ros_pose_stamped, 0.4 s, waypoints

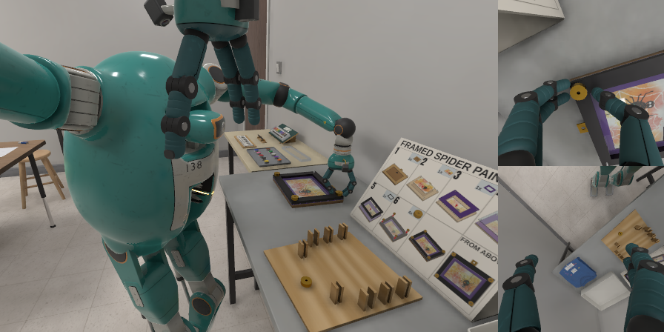R 370 -286 1195, 0 0 -100, 0 100 0, 126, tips 0 -75 146, 12 74 147, -12 74 147. L 442 418 804, 3 -2 -100, -97 -26 -2, 32, tips 0 25 145, 12 -24 147, -12 -24 147. Base. Camera 529 -545 1264, -39 84 -37, 91 42 -1
right_pose: {position: {x: 0.3700, y: -0.2864, z: 1.1949}, orientation: {x: 0.000, y: -1.000, z: 0.000, w: 0.002}}
right_gripper: {position: 0.1261}
right_thumb: {thumb_x: 0.0000, thumb_y: -0.0749, thumb_z: 0.1456}
right_index: {index_x: 0.0115, index_y: 0.0737, index_z: 0.1467}
right_middle: {middle_x: -0.0115, middle_y: 0.0737, middle_z: 0.1467}
left_pose: {position: {x: 0.4415, y: 0.4177, z: 0.8040}, orientation: {x: -0.793, y: 0.609, z: -0.016, w: 0.002}}
left_gripper: {position: 0.0317}
left_thumb: {thumb_x: 0.0000, thumb_y: 0.0246, thumb_z: 0.1452}
left_index: {index_x: 0.0115, index_y: -0.0239, index_z: 0.1467}
left_middle: {middle_x: -0.0115, middle_y: -0.0245, middle_z: 0.1468}
base: {forward: 0.0000, left: 0.0000, turn_left: 0.000}

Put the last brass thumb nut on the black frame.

right_index: {index_x: 0.0115, index_y: 0.0736, index_z: 0.1468}
right_middle: {middle_x: -0.0115, middle_y: 0.0736, middle_z: 0.1468}
left_pose: {position: {x: 0.4415, y: 0.4176, z: 0.8109}, orientation: {x: -0.793, y: 0.609, z: -0.015, w: 0.002}}
left_thumb: {thumb_x: 0.0000, thumb_y: 0.0247, thumb_z: 0.1451}
left_index: {index_x: 0.0115, index_y: -0.0246, index_z: 0.1466}
left_middle: {middle_x: -0.0115, middle_y: -0.0241, middle_z: 0.1468}
base: {forward: -0.0002, left: -0.0001, turn_left: 0.000}
